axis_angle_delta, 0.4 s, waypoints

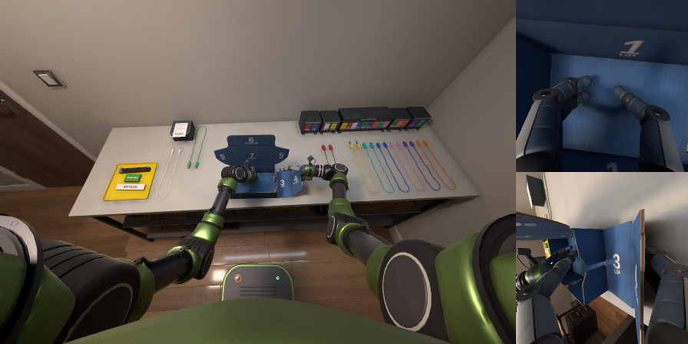R 600 -163 875, 26 71 -65, 2 -68 -74, 95, tips 0 -56 146, 12 56 146, -12 57 146. L 598 56 823, 41 9 -91, 4 -100 -8, 30, tips 0 24 146, 12 -23 147, -12 -24 147. Base. Head 0 58. Camera 97 -1 1696, 53 0 -85, 0 -100 0

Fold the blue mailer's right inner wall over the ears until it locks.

right position: 0.1 1.4 4.8; rotation: 0.85 -0.28 -0.44 19.1; gripper: 10.3; thumb: 0.0 -0.5 0.0; index: 0.0 0.3 0.0; middle: 0.0 0.2 0.0
left position: -0.1 0.0 -1.4; rotation: -0.89 0.39 -0.22 0.8; gripper: 3.3; thumb: 0.0 0.4 0.1; index: 0.0 0.0 0.0; middle: 0.0 0.2 0.2
base: 0.0 0.0 0.0
head: 0.1 -0.1
